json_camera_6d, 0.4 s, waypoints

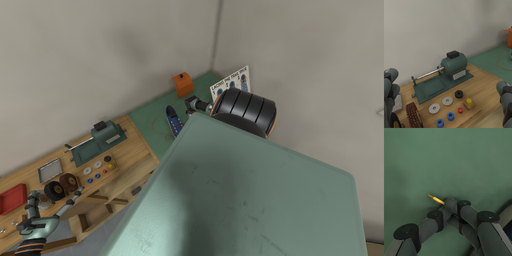R -3 -36 1012, -1 54 84, -45 75 -49, 0, tips 0 -4 147, 12 3 148, -12 4 148. L -538 260 515, -20 -70 68, 97 -2 26, 126, tips 0 75 145, 12 -74 147, -12 -74 147. Base. Head -62 57. Camera 1649, 0 -54 -84
{"right": {"position": [-0.003, -0.036, 1.012], "rotation": [0.895, 0.378, -0.238, -0.447, 0.749, -0.490], "gripper": 0.000, "thumb": [0.000, -0.004, 0.147], "index": [0.012, 0.003, 0.148], "middle": [-0.012, 0.004, 0.148]}, "left": {"position": [-0.538, 0.260, 0.515], "rotation": [0.167, -0.709, -0.685, 0.966, -0.020, 0.257], "gripper": 0.126, "thumb": [0.000, 0.075, 0.145], "index": [0.012, -0.074, 0.147], "middle": [-0.012, -0.074, 0.147]}, "base": [0.000, 0.000, 0.000], "head": [-1.089, 0.998]}

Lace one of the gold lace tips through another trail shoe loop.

{"right": {"position": [-0.001, -0.050, 0.995], "rotation": [0.894, 0.378, -0.242, -0.448, 0.748, -0.490], "gripper": 0.000, "thumb": [0.000, 0.019, 0.133], "index": [0.012, -0.015, 0.138], "middle": [-0.012, -0.012, 0.138]}, "left": {"position": [-0.538, 0.259, 0.516], "rotation": [0.168, -0.709, -0.685, 0.966, -0.019, 0.257], "gripper": 0.126, "thumb": [0.000, 0.075, 0.145], "index": [0.012, -0.074, 0.147], "middle": [-0.012, -0.074, 0.147]}, "base": [0.000, 0.000, 0.000], "head": [-1.087, 0.999]}
